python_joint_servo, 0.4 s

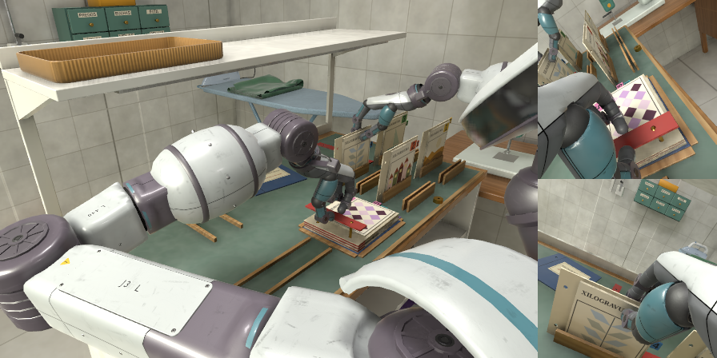R joints 136 68 -93 103 89 -42 21, 829 -299 136, 19 27 -94, 91 32 27, 0, tips 25 67 146, 29 86 155, 5 85 154. L joints 120 42 -76 124 85 -63 14, 594 -38 68, -3 -4 -100, -37 93 -3, 9, tips 24 -36 133, 27 -77 135, 9 -55 81. Torso joints 284. Base. Camera -23 404 519, 82 -37 -43, -42 -91 -2
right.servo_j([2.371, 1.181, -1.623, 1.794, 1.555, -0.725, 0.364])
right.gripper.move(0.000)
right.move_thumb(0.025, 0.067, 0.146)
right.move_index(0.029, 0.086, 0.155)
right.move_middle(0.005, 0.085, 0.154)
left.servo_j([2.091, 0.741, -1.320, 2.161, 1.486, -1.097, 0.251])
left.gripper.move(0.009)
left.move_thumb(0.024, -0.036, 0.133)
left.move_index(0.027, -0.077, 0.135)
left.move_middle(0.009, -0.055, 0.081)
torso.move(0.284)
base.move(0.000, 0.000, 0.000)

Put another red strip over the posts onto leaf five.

right.servo_j([2.370, 1.180, -1.625, 1.794, 1.550, -0.725, 0.370])
right.move_thumb(0.026, 0.076, 0.142)
right.move_index(0.029, 0.069, 0.150)
right.move_middle(0.006, 0.075, 0.150)
left.servo_j([2.077, 0.746, -1.348, 2.164, 1.460, -1.071, 0.249])
left.gripper.move(0.000)
left.move_thumb(0.025, -0.040, 0.132)
left.move_index(0.027, -0.073, 0.134)
torso.move(0.285)
